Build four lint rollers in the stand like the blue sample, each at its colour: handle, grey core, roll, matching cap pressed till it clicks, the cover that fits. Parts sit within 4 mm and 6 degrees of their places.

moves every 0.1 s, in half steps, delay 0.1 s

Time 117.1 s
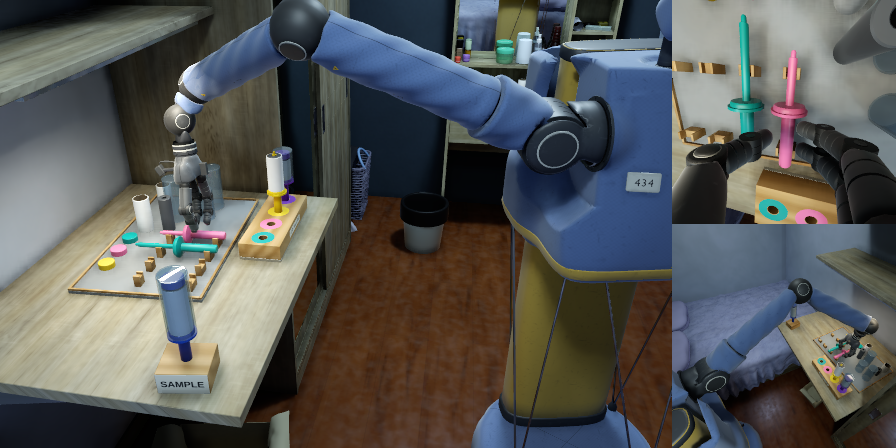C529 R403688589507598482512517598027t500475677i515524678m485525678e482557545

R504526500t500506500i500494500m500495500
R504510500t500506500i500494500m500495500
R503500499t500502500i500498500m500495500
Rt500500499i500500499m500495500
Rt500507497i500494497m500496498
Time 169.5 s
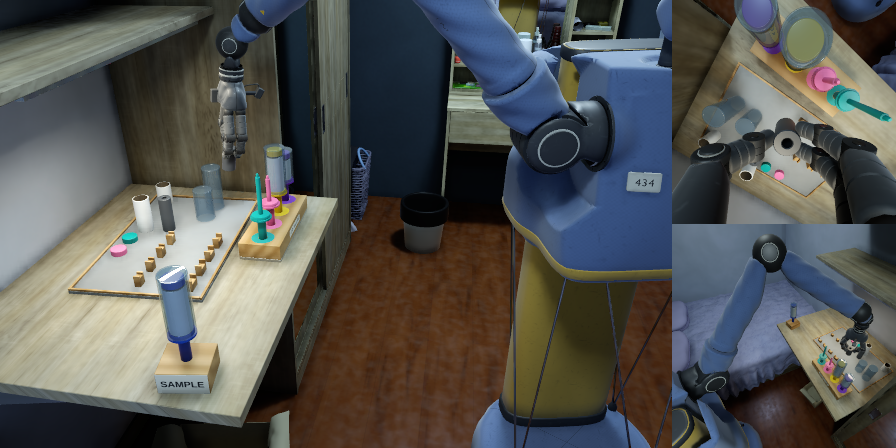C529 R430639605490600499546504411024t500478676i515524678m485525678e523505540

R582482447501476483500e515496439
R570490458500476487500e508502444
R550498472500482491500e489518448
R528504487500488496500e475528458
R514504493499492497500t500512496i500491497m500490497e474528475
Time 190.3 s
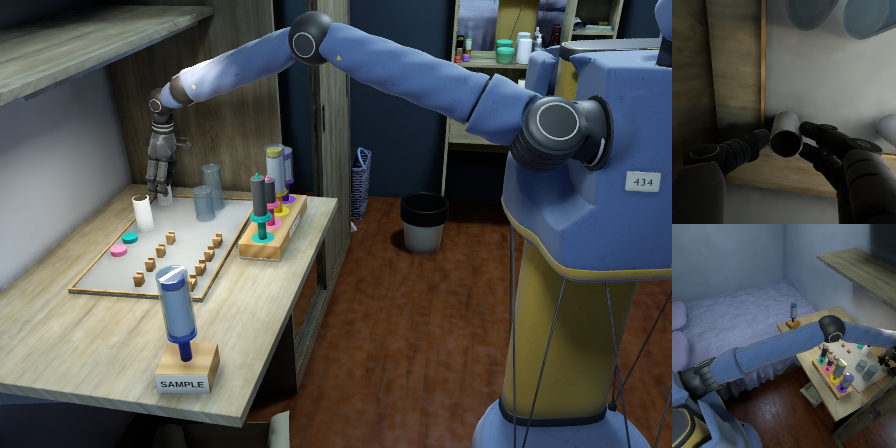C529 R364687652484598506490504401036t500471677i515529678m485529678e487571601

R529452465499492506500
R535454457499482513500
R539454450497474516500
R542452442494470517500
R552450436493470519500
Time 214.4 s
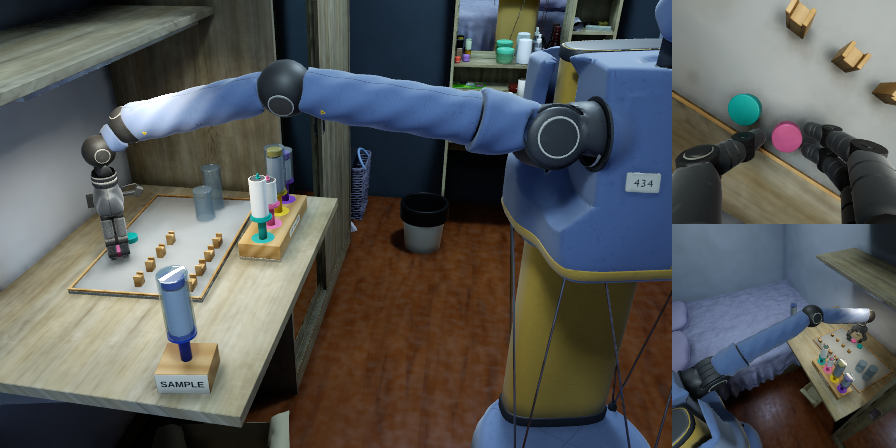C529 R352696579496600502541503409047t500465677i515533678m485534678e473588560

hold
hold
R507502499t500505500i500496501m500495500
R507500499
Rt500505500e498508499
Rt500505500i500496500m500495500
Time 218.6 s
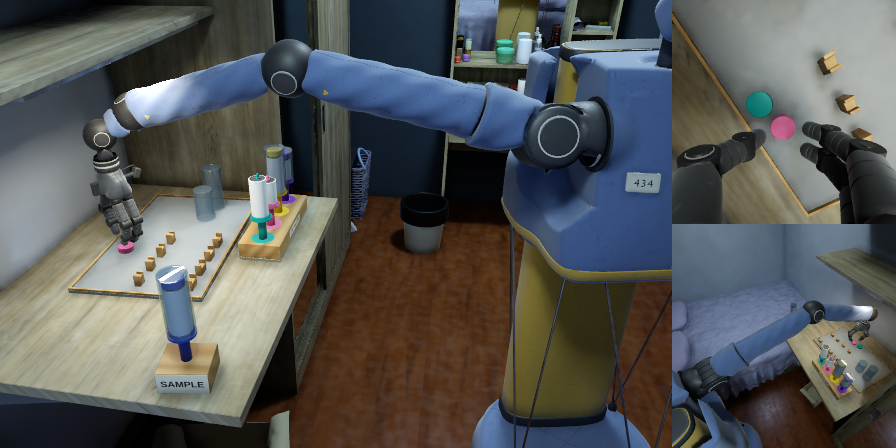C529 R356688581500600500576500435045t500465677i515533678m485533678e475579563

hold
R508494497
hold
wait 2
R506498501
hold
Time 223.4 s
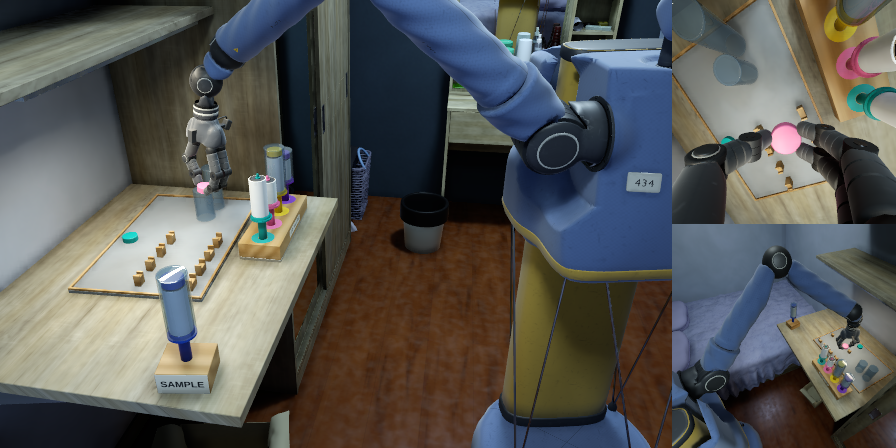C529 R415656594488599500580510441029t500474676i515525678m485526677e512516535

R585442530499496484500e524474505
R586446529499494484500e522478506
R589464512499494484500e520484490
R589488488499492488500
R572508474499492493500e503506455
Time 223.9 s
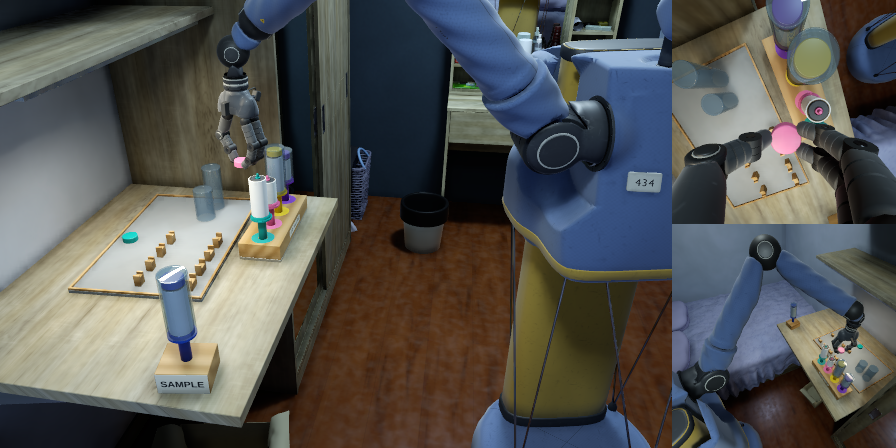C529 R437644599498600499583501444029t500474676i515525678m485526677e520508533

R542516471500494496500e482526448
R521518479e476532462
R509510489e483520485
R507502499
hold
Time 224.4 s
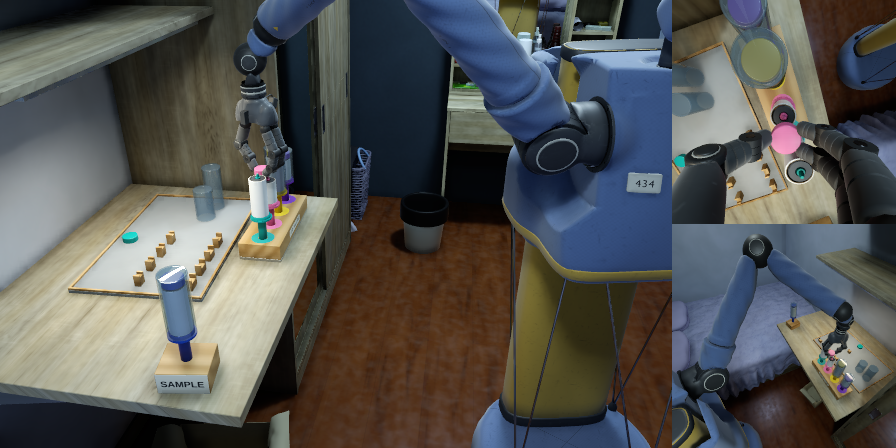C529 R448648593502600499585498448029t500474676i515525678m485526677e520511521

hold
hold
hold
R502498501500498500500
hold
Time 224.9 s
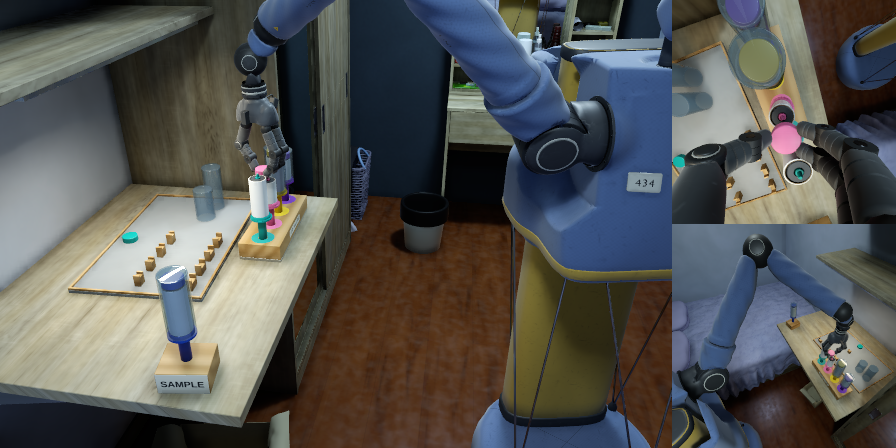C529 R448648593502600499586498448029t500474676i515525678m485526677e520511521

hold
hold
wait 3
R499498502
hold
hold
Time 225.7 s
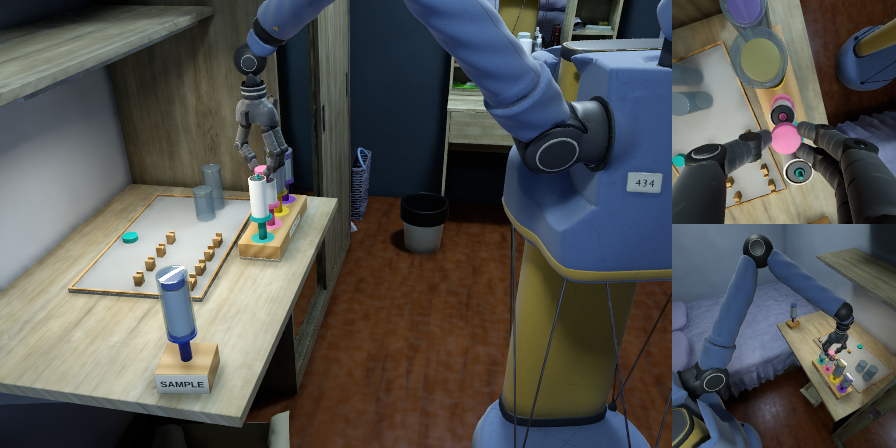C529 R448648593502600499586498449029t500474676i515525678m485526677e520511521

hold
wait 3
R507500514
R512504527
R512506527499500502500
R509508518
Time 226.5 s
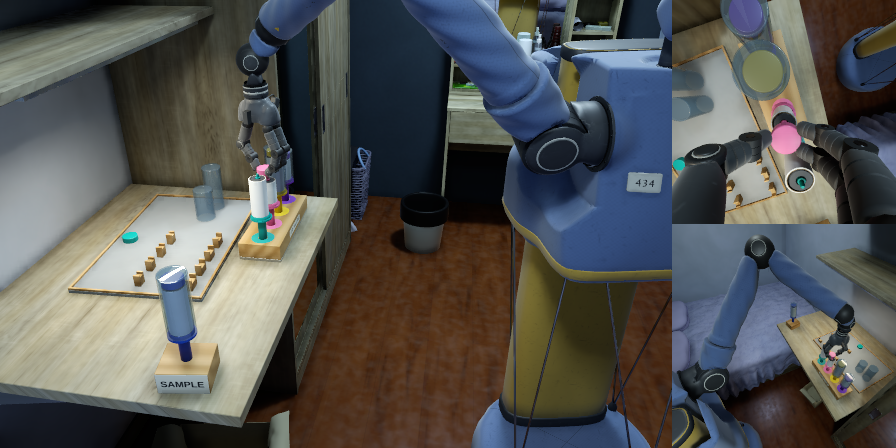C529 R449649597502600499586498449029t500474676i515525678m485526677e519511523

R505508509
R503508503
R502508501
R503510499
hold
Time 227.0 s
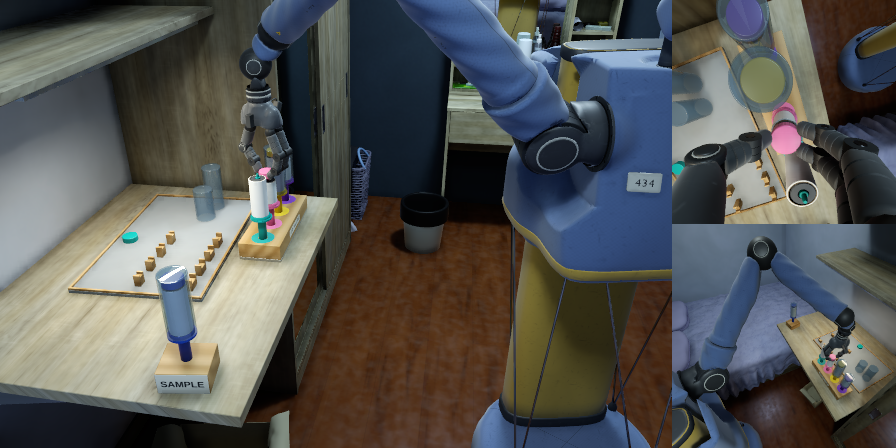C529 R450652598501600499586498449029t500474676i515525678m485526677e517512524

hold
Rt500528488i500476490m500475491
hold
R502500501
R502512501
R502520501
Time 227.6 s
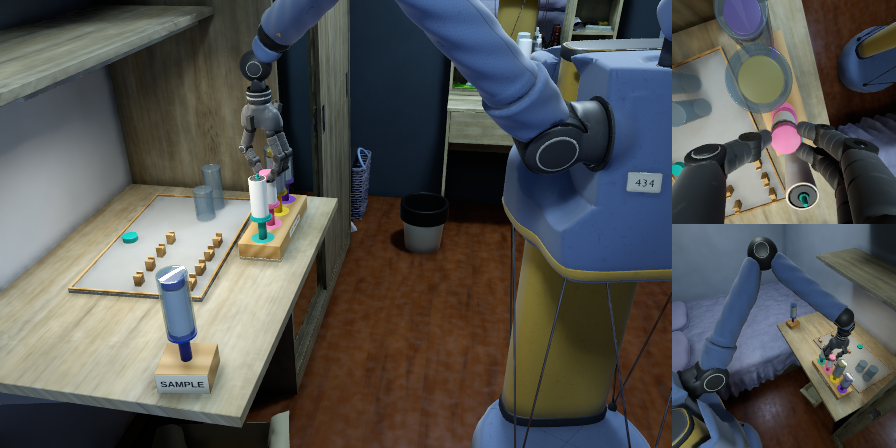C529 R450653598501600499586498449029t500474676i515525677m485526677e517513524

R502514501
hold
R502502501
R502496501
R502494501
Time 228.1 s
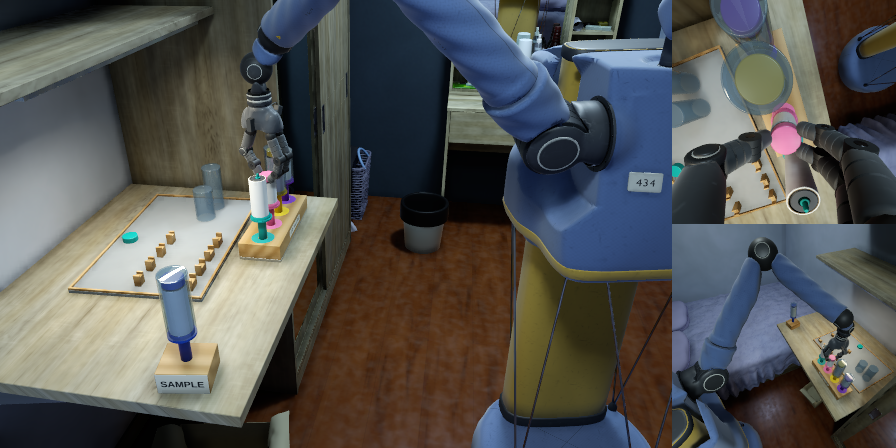C529 R450654598501600499586498449029t500474676i515525677m485526677e516513524

hold
hold
R504496502
hold
hold
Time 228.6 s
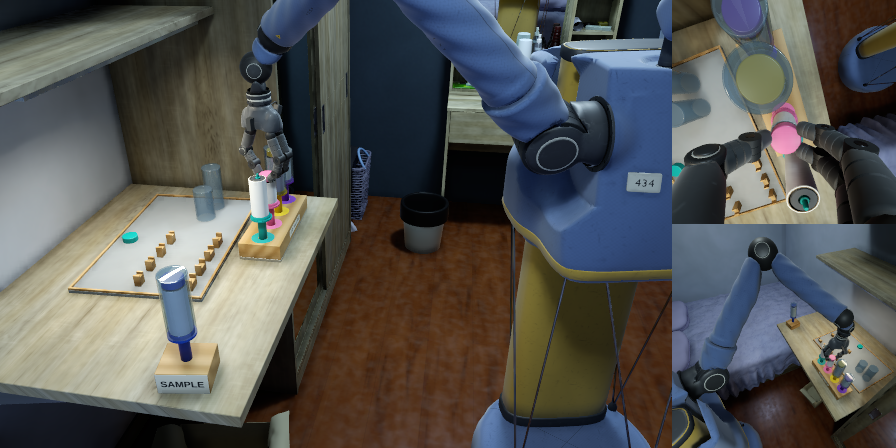C529 R450654598501600499586498449029t500474676i515525677m485526677e516513524

Rt500515495i500488496m500488496
Rt500501500i500499500m500499500
Rt500499500i500501500m500501500
R502492501t500498500i500502500m500502500
R502472501500506500500t500497500i500503500m500503500e502498501
R499450502500514500500t500496500i500505500m500505500
R491426500500522500500t500495500i500505500e524476511
R478416501502528501500t500497500e512490503
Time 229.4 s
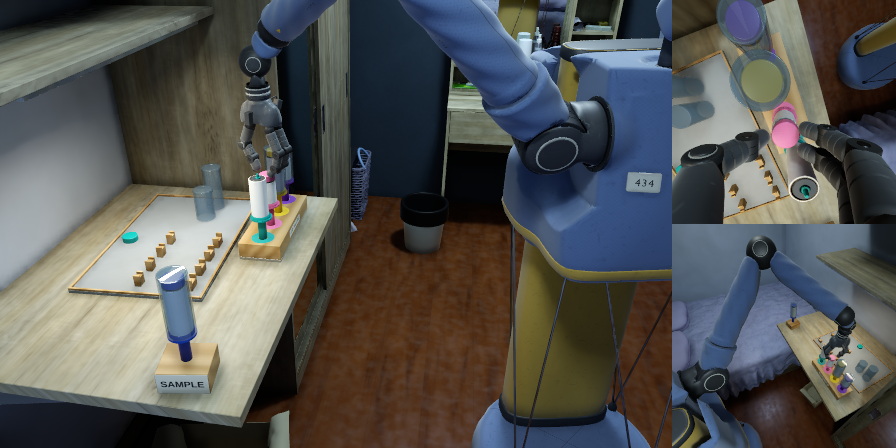C529 R449647598501600499582498443040t500468677i515530678m485531678e521509524

R454450503502534501500e487508514
R433498502500534500500e466520540
R423542504500528500500
R427568506500520500500
R430576503499516502500
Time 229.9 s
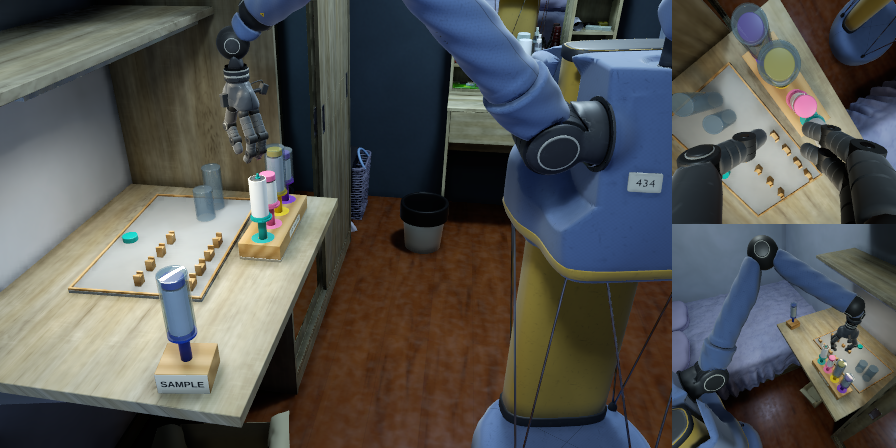C529 R435642599501600499564499423044t500466677i515532678m485533678e517512530

R431576501501516503500
R429574500501516503500
R426570499501516503500
R419568498501516503500
R416564496501514503500
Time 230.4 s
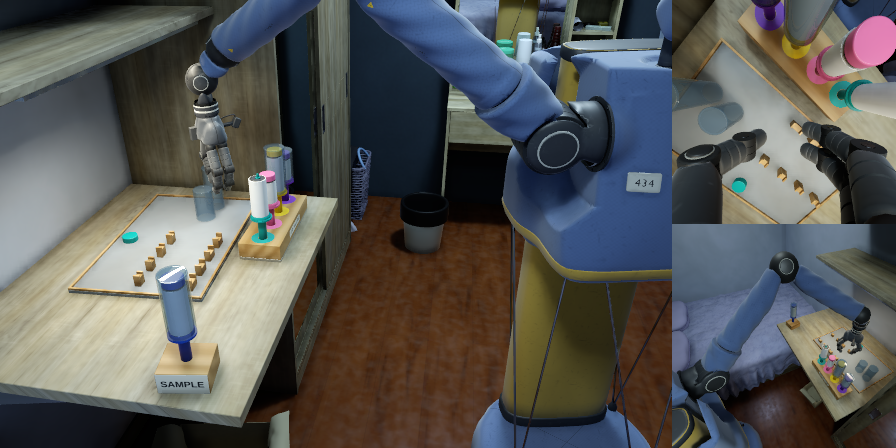C529 R415662599502600499551498414044t500466677i515532678m485533678e502525543

R412558495501514503500
R409552496503514503500
R408546495503514503500
R405540491500514504500
R410532489500512504500
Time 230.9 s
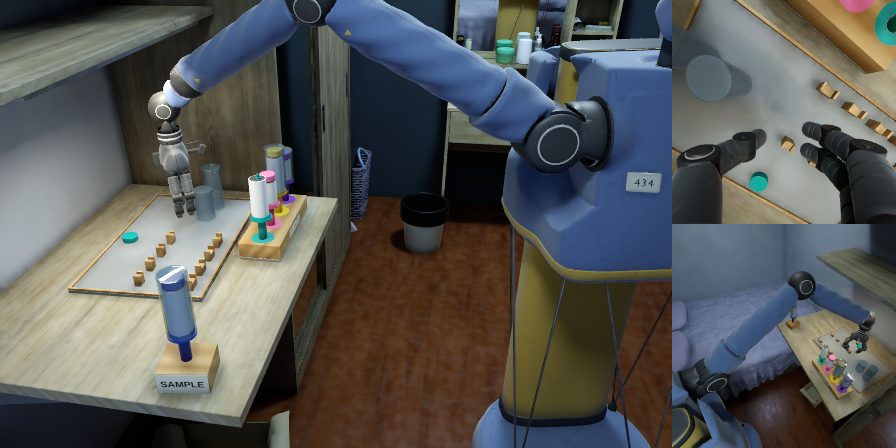C529 R387679598502600500537499407044t500466677i515532678m485533678e487547559

R414526491501512503500
R425518492501512503500
R437514493501510503500
R443510494501508503500
R447510495501506503500
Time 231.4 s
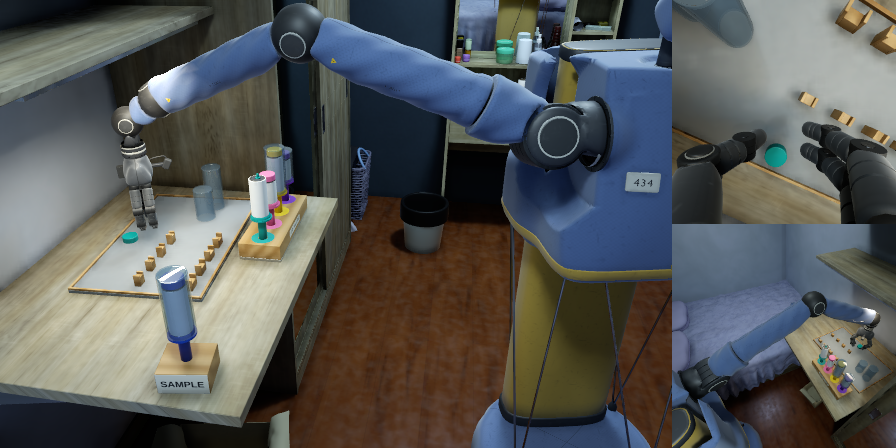C529 R365686596501600500526499404044t500466677i515532678m485533678e480567570

R453506496
R461504498
R477500498501500503500
R492498498
R501496498
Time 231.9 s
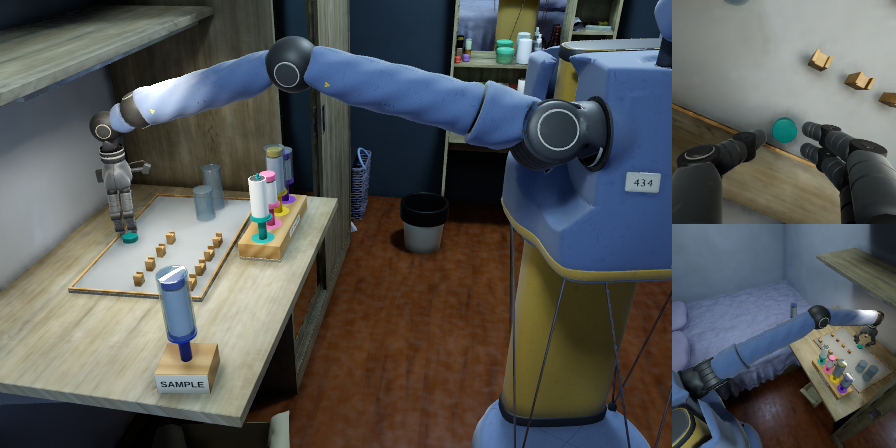C529 R354688596501600500525499403044t500466677i515532678m485533678e476579573

hold
hold
hold
hold
hold
hold
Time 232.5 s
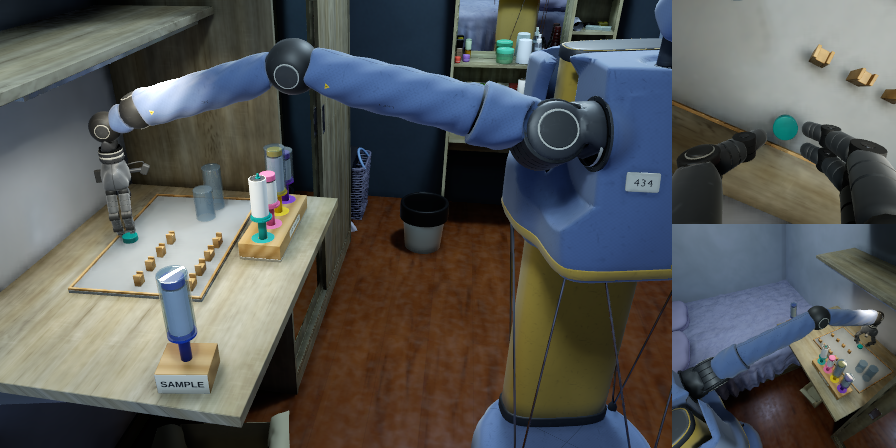C529 R354688596500600500525500403044t500466677i515532678m485533678e476580573

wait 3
R506518501
R508538502
R507544499
R505534498
R507518499
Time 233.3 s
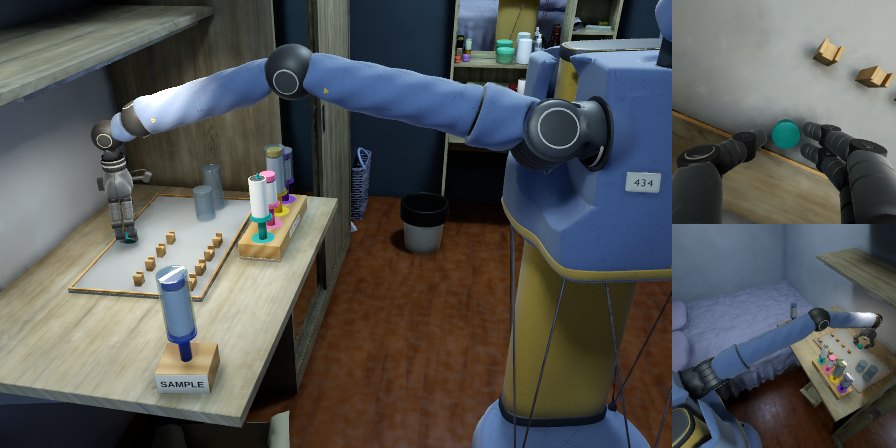C529 R354695596500600500524500403044t500466677i515532678m485533678e475584574

hold
Rt500499500
Ri500501501m500500501
Rt500504501i500497501m500497501
R507500499i500496501m500496501
R507500499t500505500i500495500m500495500
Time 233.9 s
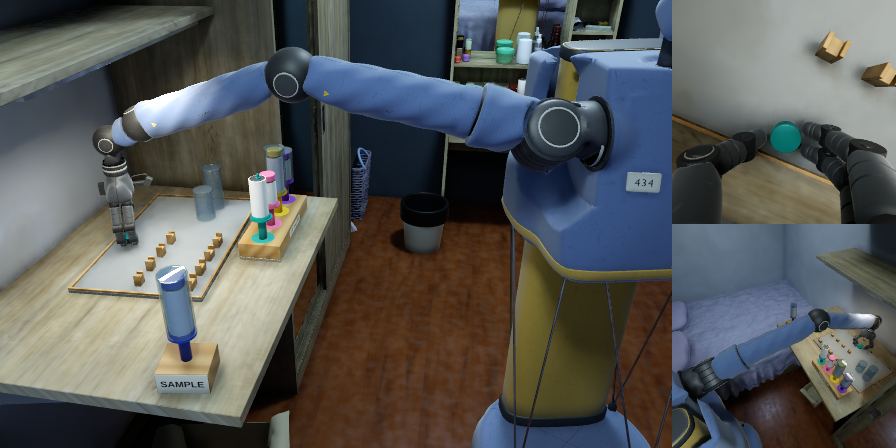C529 R354697596500600499525500403044t500466676i515532678m485533678e475585574

Rt500506500i500494500m500494500
R507500499t500507500i500494500m500494500
Rt500506500i500495500m500495500
Rt500502499i500498499m500499499
Rt500513495i500490497m500491497
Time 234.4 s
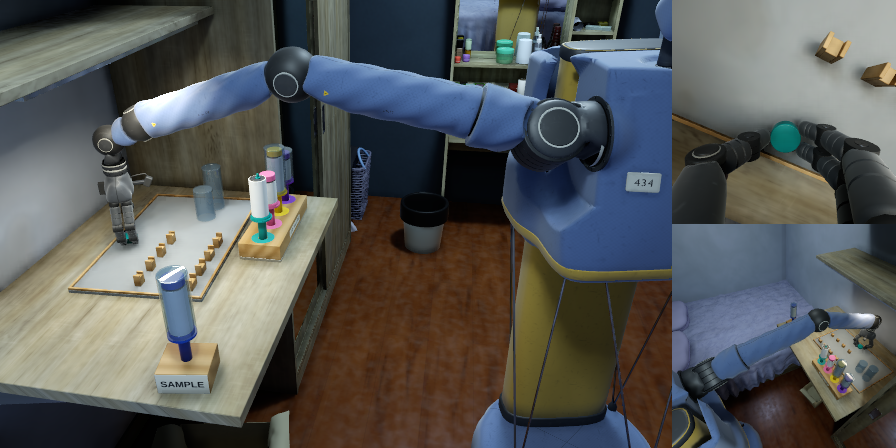C529 R354696596500600500524500403033t500471678i515527679m485527679e475585573

R509498500t500524490i500481493m500483494
R519482498500504500500t500532486i500475491m500476492e502490501
R531466495500506500500
R544460491500506500500m500477492
R551468490500506500500i500475491
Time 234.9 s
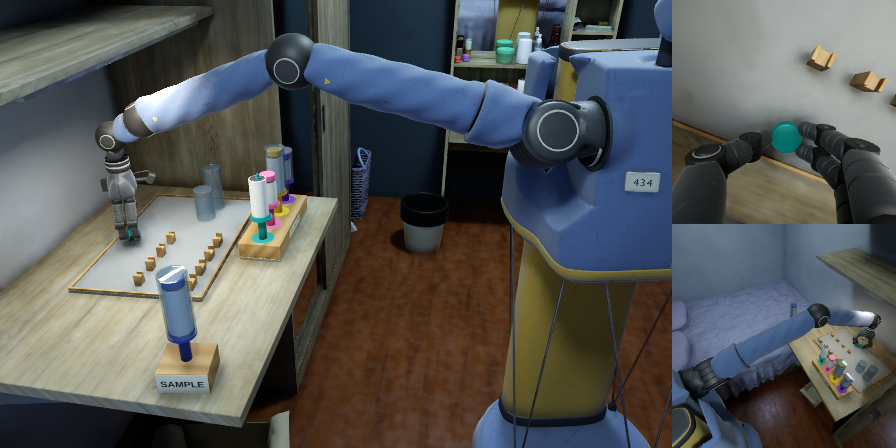C529 R358693595500600500522500402030t500474676i515526678m485526678e477577572

R552474489500506500500t500529487
R552476487500506500500
R567468483498506499500
R586456480498508499500
R598446479498510499500
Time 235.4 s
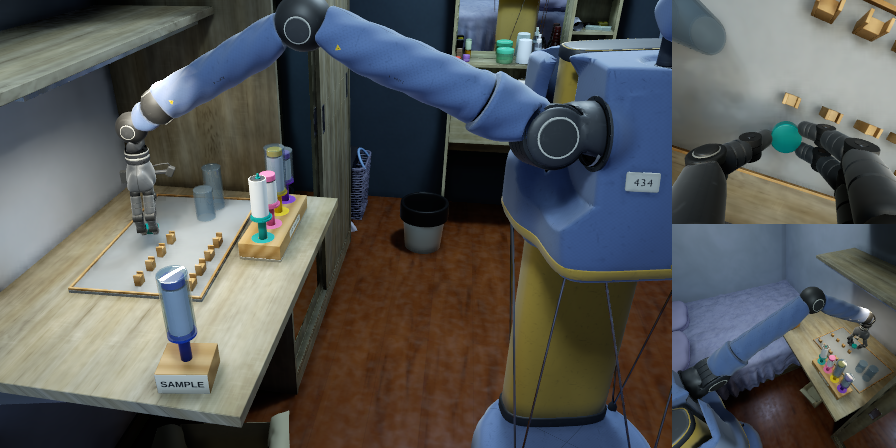C529 R376684591499600500515500401030t500474676i515526678m485526678e487549565

R599442477499510497500
R596440478499510497500
R593440479499510497500e549428479
R592436483499510497500e551432480
R590434482499510497500e555434486
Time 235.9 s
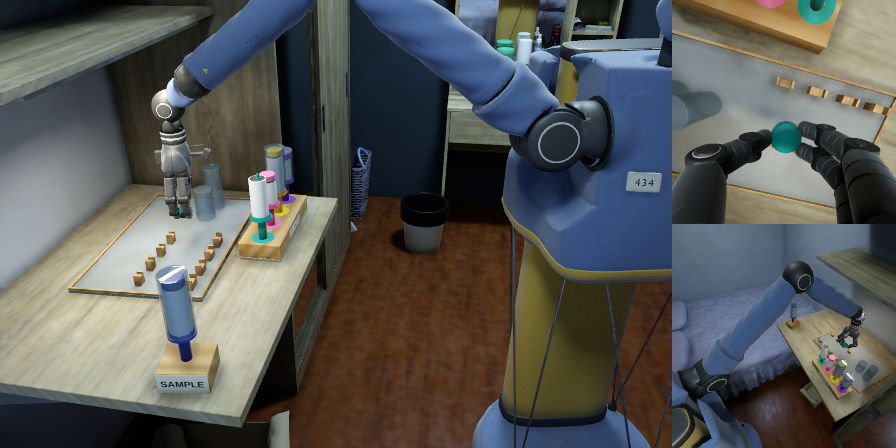C529 R402669585499600500506500400030t500474676i515526678m485526678e504523558

R589430484499510497500e560436490
R588426486499510497500e561438491
R585424488499510497500e566442491
R582422489498510499500e562448476
R566436491496508498500e535472433
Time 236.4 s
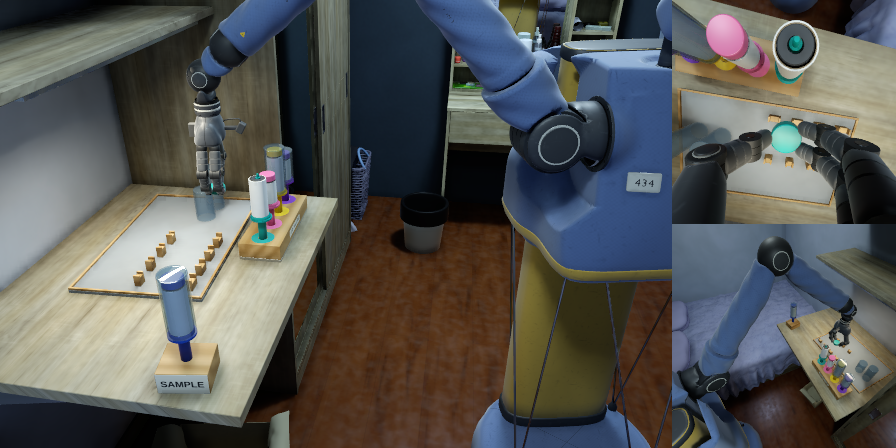C529 R426650580498600499496499400030t500474676i515526678m485526678e526502552

R546450495499506497500e505500403
R535462496500506496500e490516403
R533462495499506497500e489520414
R539468502e491518430
R542478509498504499500e490518451
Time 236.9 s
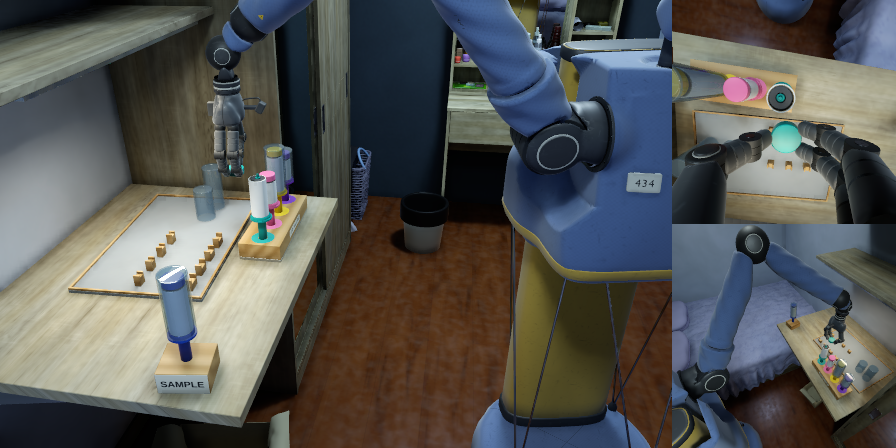C529 R437639579499600499491499400030t500474676i515526678m485526678e529502526

R534486511e487516472
R520494509e485514489
R508498506e487510500
Re487508505
hold
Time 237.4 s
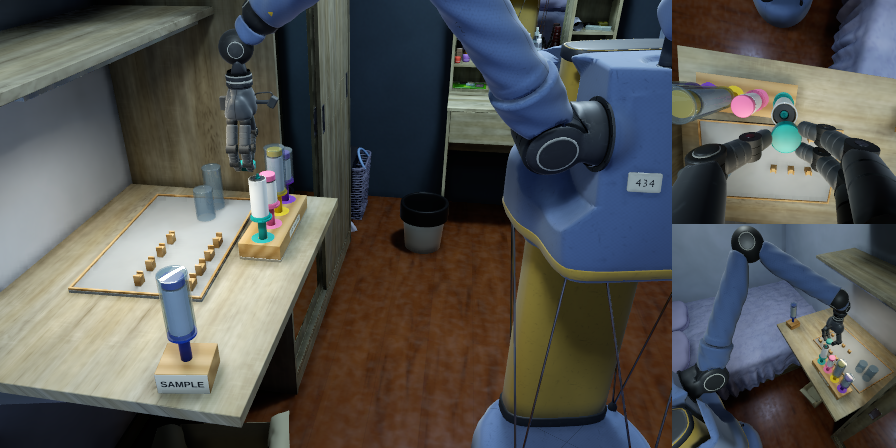C529 R441638580500600498490498401030t500474676i515526678m485526678e529504521

R504496502
hold
hold
hold
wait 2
R517502501e491510491
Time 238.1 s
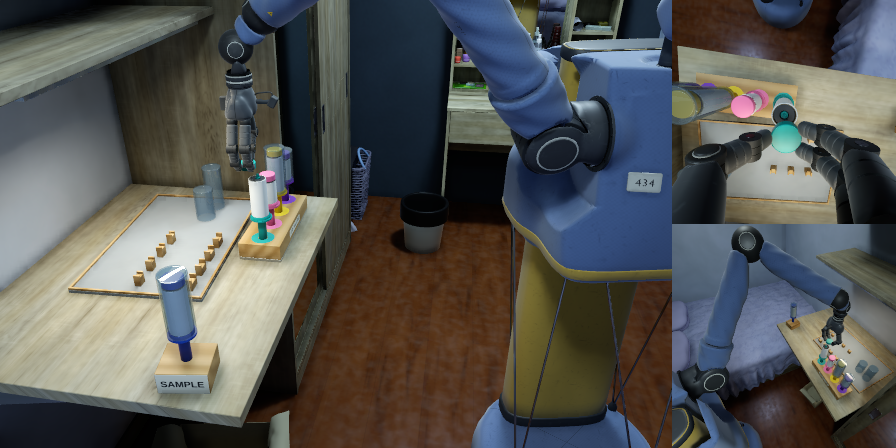C529 R442638580500600498490498401030t500474676i515526678m485526678e529503521

R532506502e490514478
R531508503e486518474
R521508503e481522478
R510510502e477524483
R504510502e474526486
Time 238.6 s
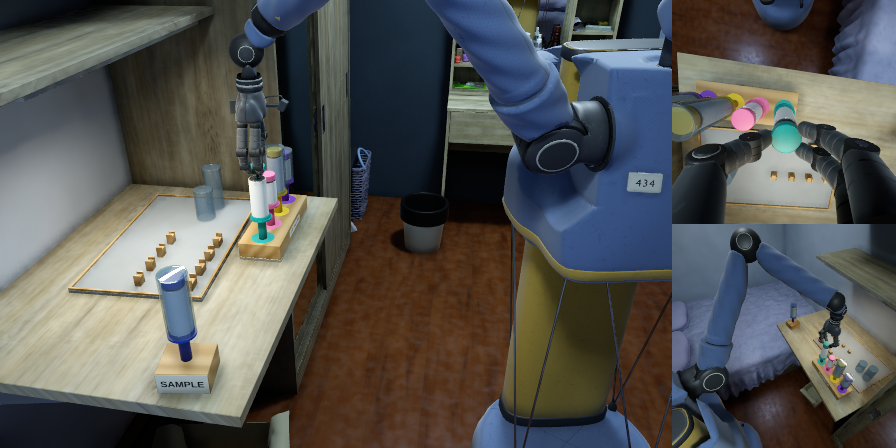C529 R447641580500600498490498401030t500474676i515526678m485526678e528506514

R501508503e473526487
R503510503e474526490
Re480518495
R504500502
hold
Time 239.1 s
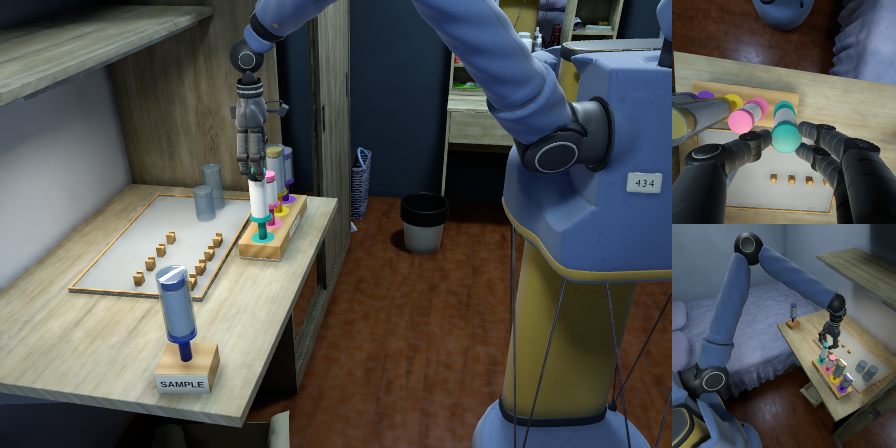C529 R447643580500600498490498401030t500474676i515526678m485526678e524511510

hold
R501510503e474526490
R501520503e463544476
R502516501e470534484
R502510501t500528488m500476491e483518499
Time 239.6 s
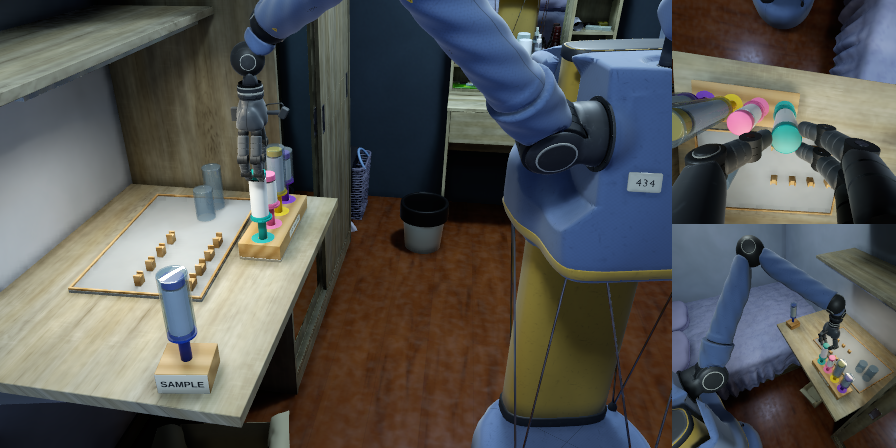C529 R447645580499600498490498401029t500474676i515526678m485526678e521515507

R503502503t500529487i500476491m500477491e489508504
R503496503
R502494501
hold
hold
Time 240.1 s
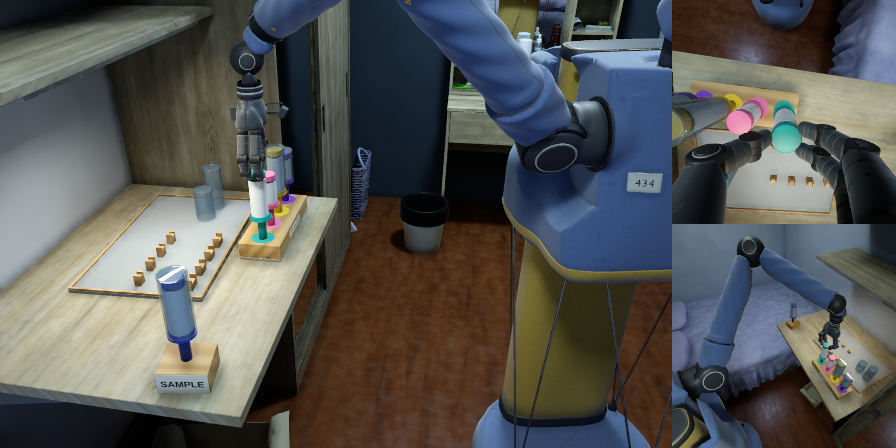C529 R447644580500600498490498401029t500474676i515526678m485526678e521515506

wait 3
Rt500515495i500487497m500488497
Rt500501500i500499500m500499500
Rt500499500i500501500m500501500
R503494503t500498500i500503500m500503500
R503472503t500497499i500503499m500503499e487518485
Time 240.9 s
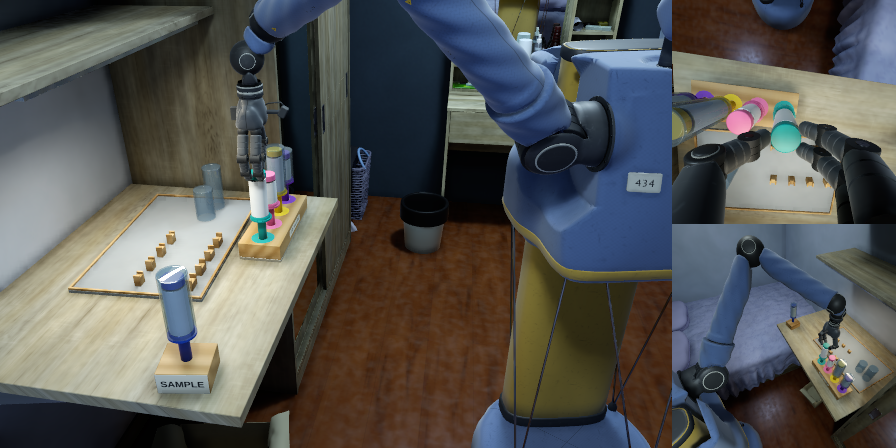C529 R447644580500600498490498401035t500471676i515529678m485528678e521515506

R499450506t500492500i500508500m500508500e490516484
R487442523501504503500t500485500i500514500m500515500e492500516
R472450547501506503500e484494548
R455472574500506504500t500491500e464504569
R444500589502508505500e448518579
